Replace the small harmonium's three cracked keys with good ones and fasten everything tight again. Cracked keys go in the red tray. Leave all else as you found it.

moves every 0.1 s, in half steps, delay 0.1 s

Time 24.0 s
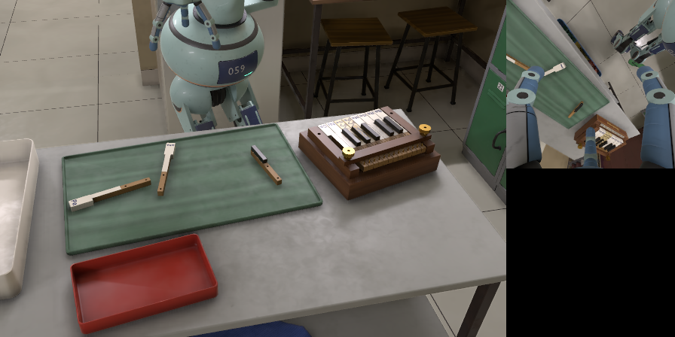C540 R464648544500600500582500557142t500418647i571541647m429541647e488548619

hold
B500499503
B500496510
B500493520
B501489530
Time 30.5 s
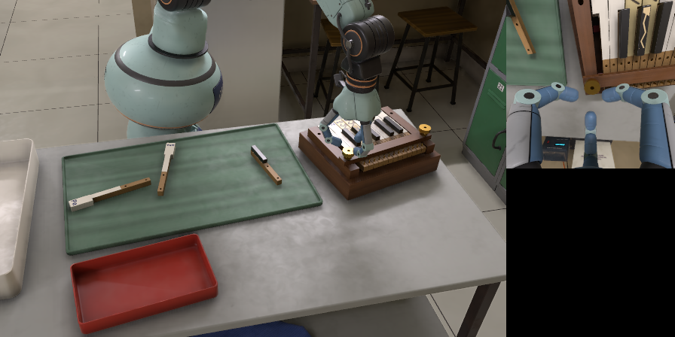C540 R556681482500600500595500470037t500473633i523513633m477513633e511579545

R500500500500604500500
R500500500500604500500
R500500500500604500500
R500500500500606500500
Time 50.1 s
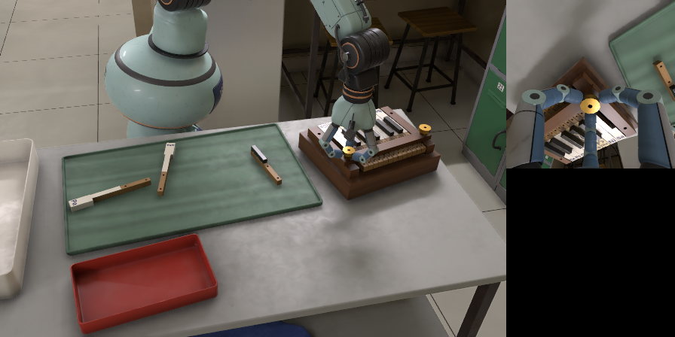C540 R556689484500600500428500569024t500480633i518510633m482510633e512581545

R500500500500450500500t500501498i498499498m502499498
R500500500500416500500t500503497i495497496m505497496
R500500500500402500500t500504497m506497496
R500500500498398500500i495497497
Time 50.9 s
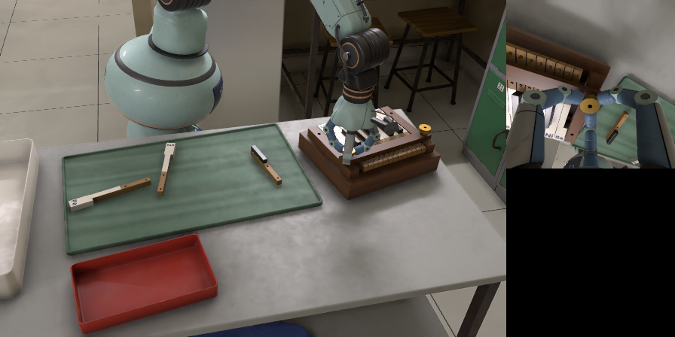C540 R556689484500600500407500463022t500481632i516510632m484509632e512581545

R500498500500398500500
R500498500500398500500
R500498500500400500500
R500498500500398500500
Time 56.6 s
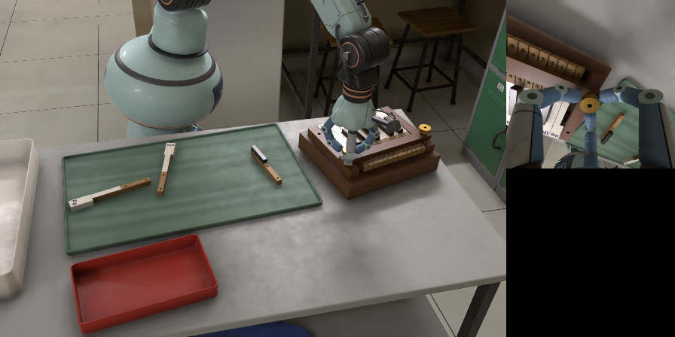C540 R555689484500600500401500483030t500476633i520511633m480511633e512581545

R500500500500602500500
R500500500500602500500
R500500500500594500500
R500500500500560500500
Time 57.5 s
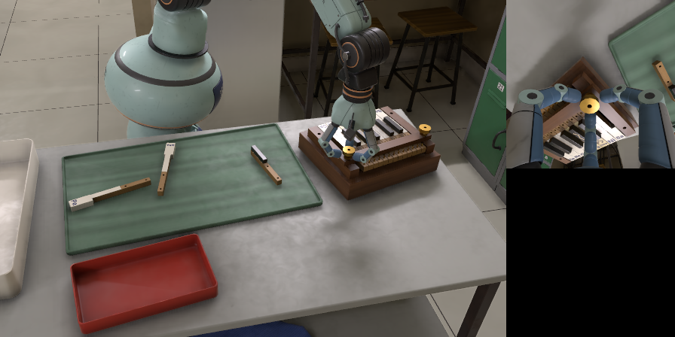C540 R555689484500600500429500570030t500476633i520511633m480511633e512581545

R500500500500492500500i495498500m504498500
R500500502500484500500t500498500i496497500m500500499
R500500502500450500500t500500499i499499499m502499499
R500500500500414500500t500503497i496498497m505497497
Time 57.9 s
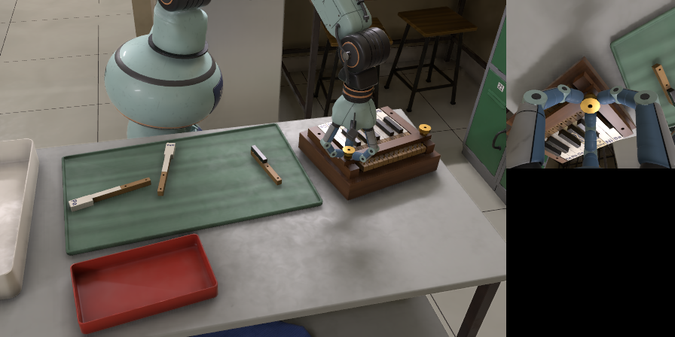C540 R555689484500600500421500561024t500479633i516509633m482510633e512581545

R500500498500400500500t500505497i496497496m506497497
R500500498500398500500i495496496
R500500500500398500500i496496497
R500500500500398500500
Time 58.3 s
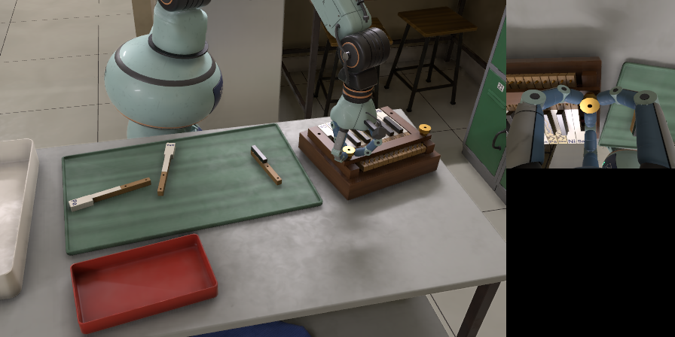C540 R555689484500600500400500500022t500480632i515510632m483509632e512581545

R500498500500400500500
R500498500500400500500
R500500500500398500500
R500500500500396500500
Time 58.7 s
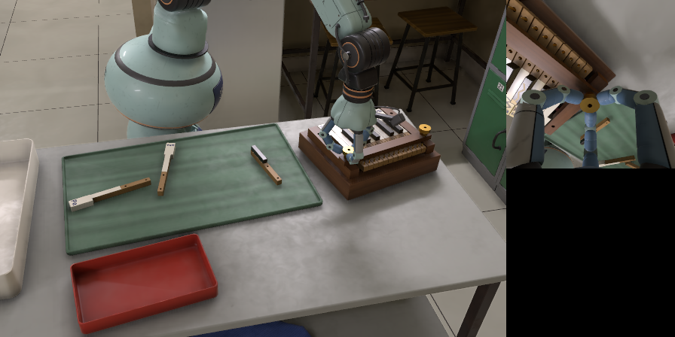C540 R555689484500600500428500431022t500480632i515509632m484509632e512581545

R500498500500400500500
R500498500500400500500
R500500500500400500500
R500500502500398500500
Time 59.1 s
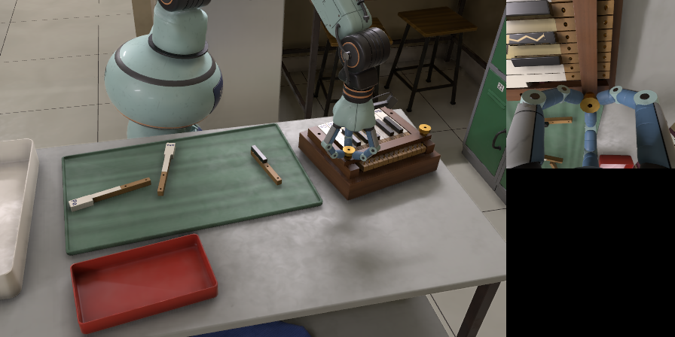C540 R556689484500600500508500400022t500480632i516509632m484509632e512581545

R500498502500398500500
R500498502500396500500
R500500502500396500500
R500500502500396500500
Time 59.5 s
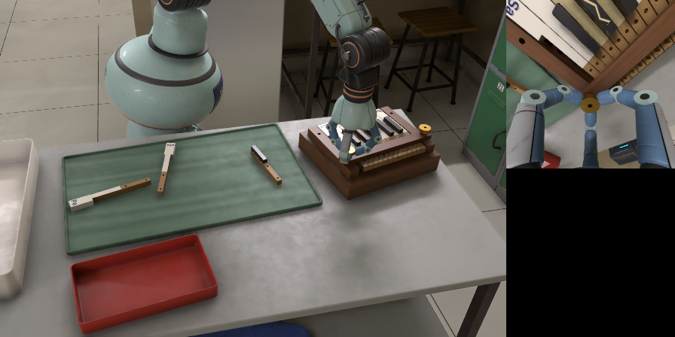C540 R556689484500600500568500427022t500480632i516509632m484510632e512581545

R500498500500398500500
R498498500500398500500
R498500502500398500500
R498500502500396500500
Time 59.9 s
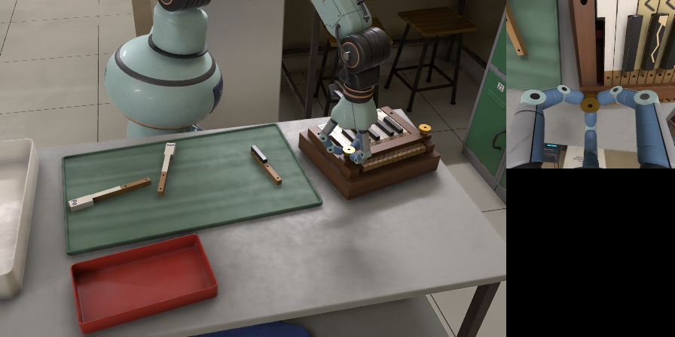C540 R556689484500600500600500506022t500480632i516510632m484510632e512581545

R498498502500398500500
R498498500500400500500t500503499i496495497m504496498
R498500500500398500500
R498500500500398500500
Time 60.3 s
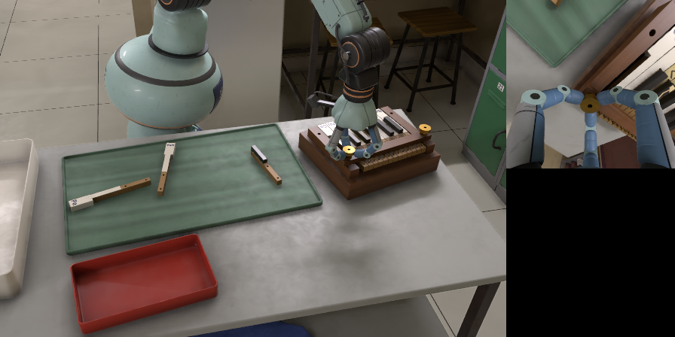C540 R556689484500600501573499568022t500480632i515510632m483510632e512581545

R498500500498398500500
R498500500498398500500
R498500500500398500500
R498500498500406500500
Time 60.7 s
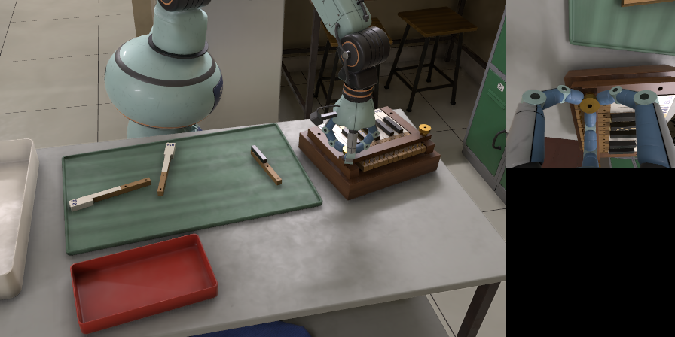C540 R556689485500600500504500600022t500480633i515509632m483509632e512580545

R498500498500442500500
R500500500500480500500
hold
Ri497496497m504498498
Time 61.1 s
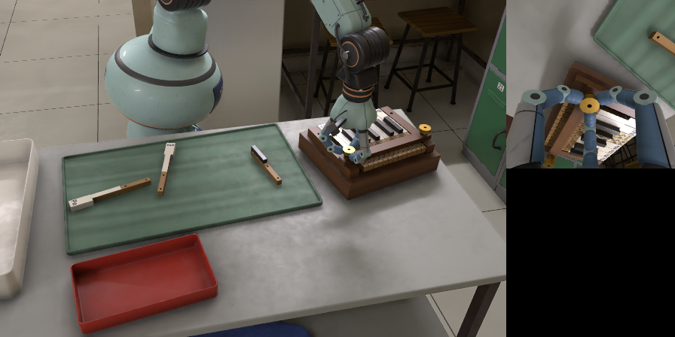C540 R556689485500600500460500592022t500480633i515509632m483509632e512581545

Rt500502499i498497498m502499499
Rt500501500i499499500m501499500
R500500498500504500500t500499500i501500500m499500500
R500500500500508500500t500497500i503501500m497501500
R500500500500518500500t500496500i503501500m497501500
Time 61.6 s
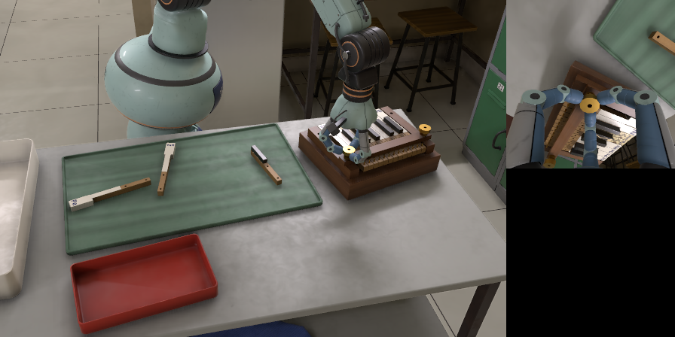C540 R556688484500600500461500592023t500479633i516510633m483509633e512581545

R500500500500550500500
R500500500500584500500t500499500i502502500m499501500
R500500500500598500500t500501500
R500500500500600500500m500501500
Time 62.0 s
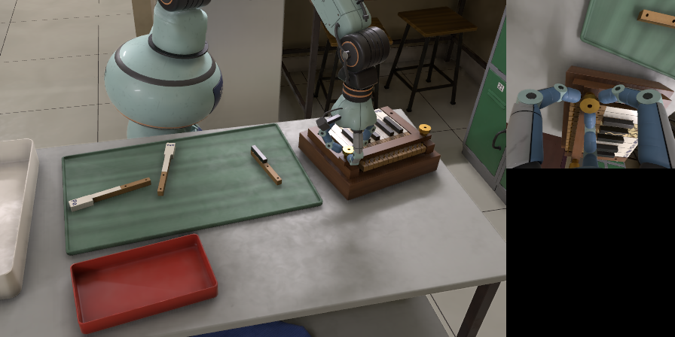C540 R556688484500600500507500600030t500476633i519511633m480511633e512580545

R500500500500602500500i501500500
R502500500500602500500
R502500500502600500500
R500500498502602500500
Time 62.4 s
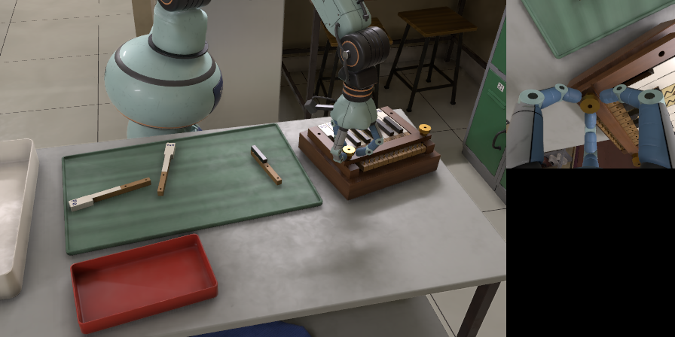C540 R556688484500600500568500573030t500477633i520512633m480511633e512580546

R500500498500602500500
R500500500500602500500
R500500500500602500500
R500500498500602500500
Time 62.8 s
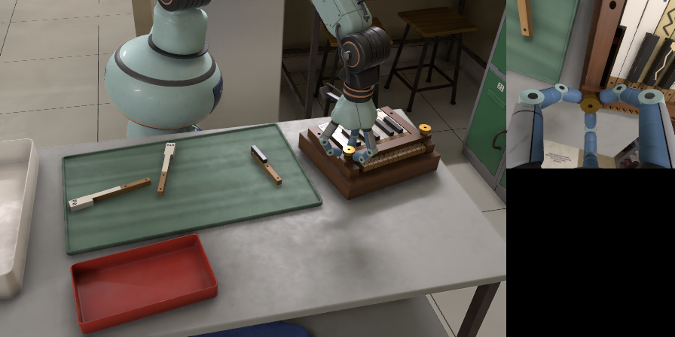C540 R556688484500600500600500504030t500477633i520511633m480511633e512581545

R500500498500602500500
R498500500500604500500
R498500500500602500500
R500500500500602500500
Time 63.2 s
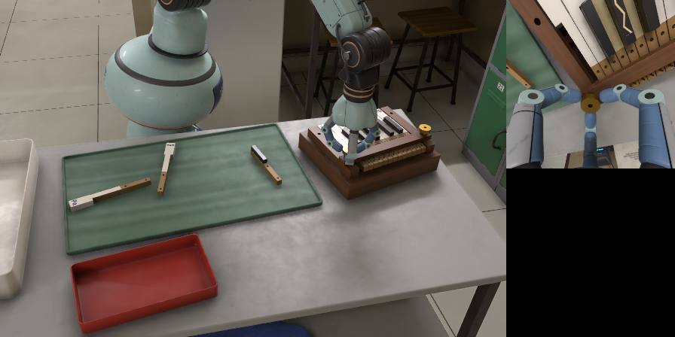C540 R556688484500600500567500426030t500477633i520511633m480511633e512581545

R500500500500600500500
R500500500500600500500
R500500500500602500500
R500500500500604500500
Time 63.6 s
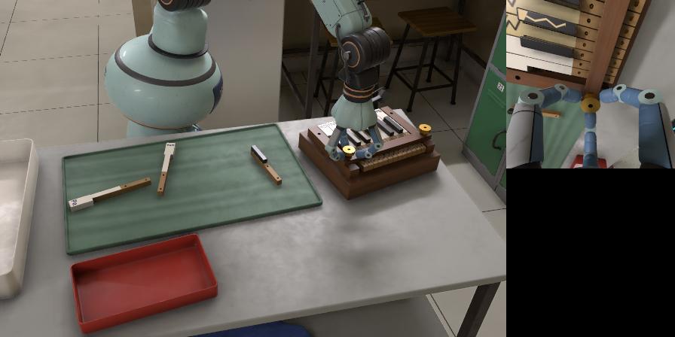C540 R556688484500600500506500400030t500477633i520511633m480511633e512581545

R498500500500604500500
R498500500500602500500
R500500500498602500500
R500500502498602500500
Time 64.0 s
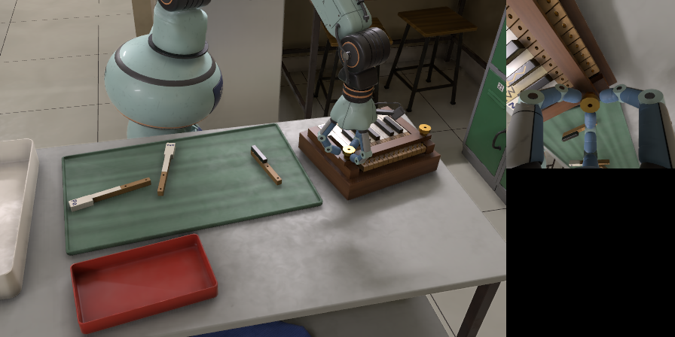C540 R555688484500600500434500425030t500477633i520511633m480511633e512581545

R500500502500602500500
R500500500500604500500
R500500500500602500500
R500500500500600500500
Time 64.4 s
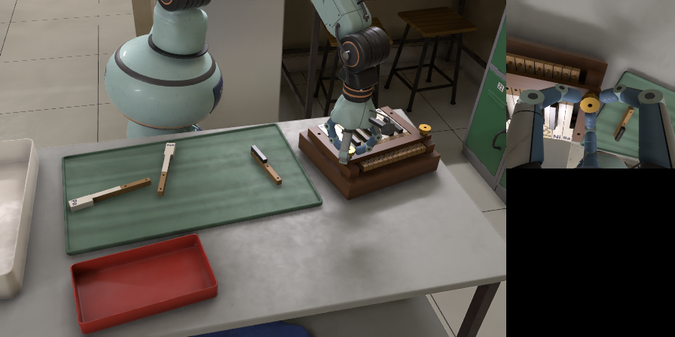C540 R555688484500600500400500503030t500477633i520511633m480511633e512581545

R500500500500602500500
R500500500500594500500
R500500500500558500500
hold
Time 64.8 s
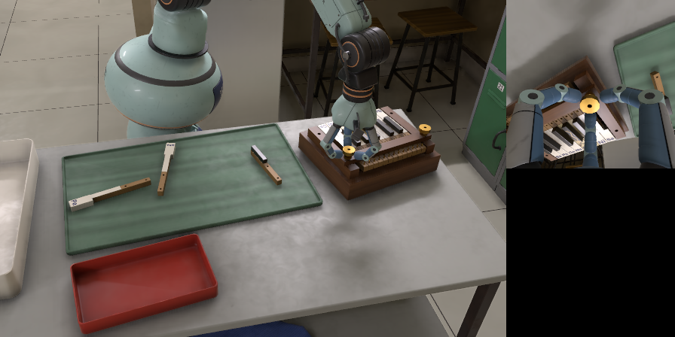C540 R555688484500600500423500564030t500477633i520511633m480511633e512581545

hold
R500500500500500500500
hold
Rt500505500i496498500m505498500
R500500500500498500500
R500500500500496500500t500505500i496498500m505497500
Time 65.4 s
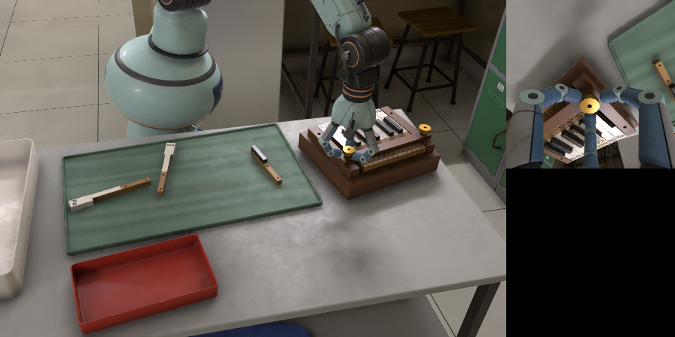C540 R555688484500600500429500571026t500479633i519511633m482511633e512581545

R500500502500492500500t500499499i496498500m500499499
R500500502500484500500t500501498i499499499m502498498
R500500500500450500500t500503497i496498497m505497496
R500500500500416500500i497498497m505498497
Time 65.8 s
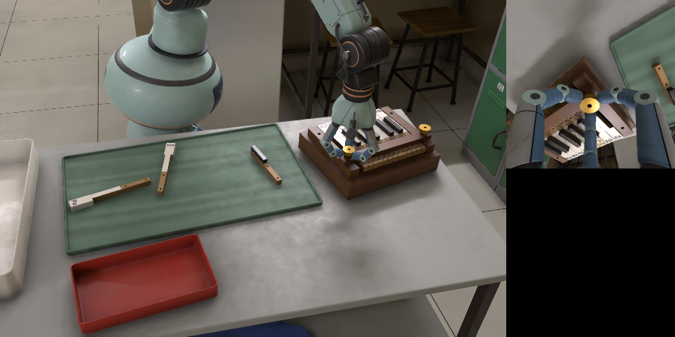C540 R555688484500600500425500566024t500479633i516509633m483509633e512581545

R500500500500400500500
R500500500500396500500i496498498m505498498
R500498500500398500500t500504498m505497497
R500498500500398500500i495498497
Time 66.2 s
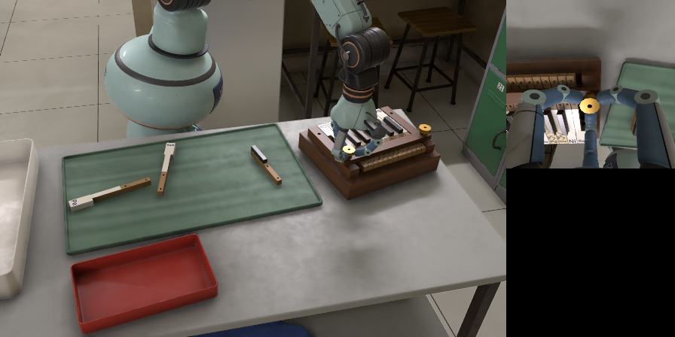C540 R555689484500600500400500501022t500480632i516509632m484509632e512581545

R500500500500398500500
R500500500500400500500
R500498500500398500500
R500498500500398500500
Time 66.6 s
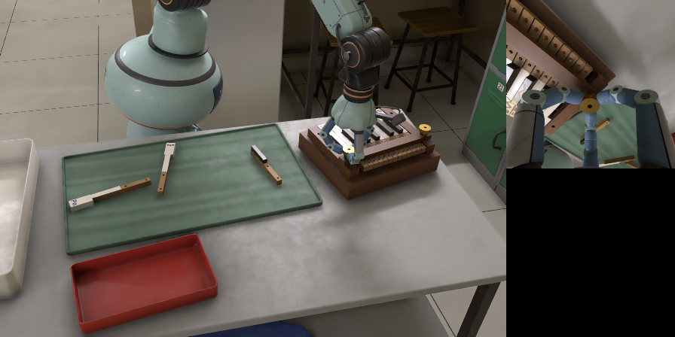C540 R556689484500600500435500424022t500480632i516509632m484509632e512581545

R500498500500398498500
R500498502500398500500
R500500500500398500500
R500500500500396500500
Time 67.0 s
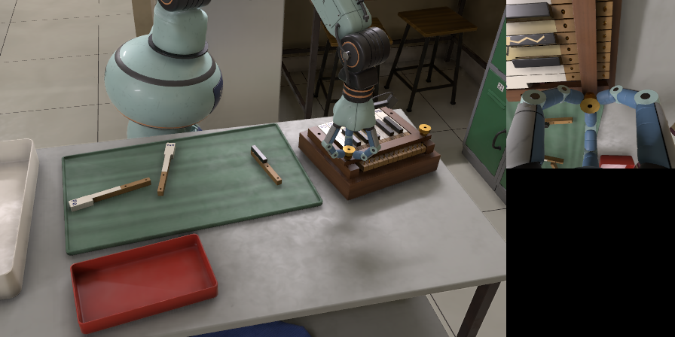C540 R556688484500600500497500400022t500480632i516509632m484509632e512581545

R498498500500398500500
R498498500500400500500
R500498500500398500500
R500498500500398500500
